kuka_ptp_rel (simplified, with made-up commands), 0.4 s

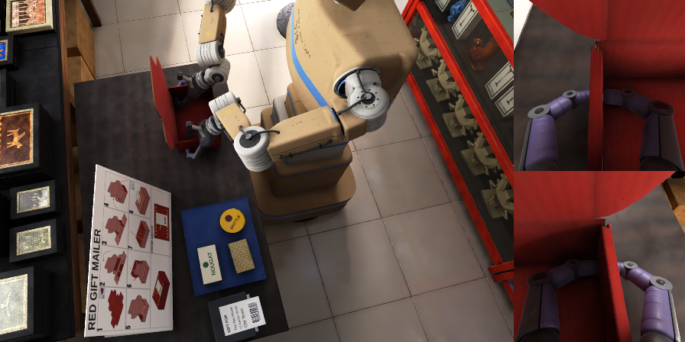R joints 68 8 -96 82 -68 -69 -104, 505 -128 12, 70 -16 -69, -19 -98 3, 5, tips 0 -8 129, 0 13 130. L joints 77 7 -106 86 -60 -57 -108, 500 90 18, 67 1 -74, 0 -100 -1, 5, tips 0 11 129, 0 -11 130. Torso joints 404. Base. Camera 441 700 1191, -13 -38 -92, -97 23 4

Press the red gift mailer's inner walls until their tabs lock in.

R: PTP_REL {A1 -0.18, A2 -0.01, A3 0.44, A4 0.09, A5 -0.67, A6 0.01, A7 0.29}
R: GRIP(0.0)
L: PTP_REL {A1 0.05, A2 -0.14, A3 -0.27, A4 0.21, A5 -0.28, A6 -0.30, A7 0.55}
L: GRIP(0.0)
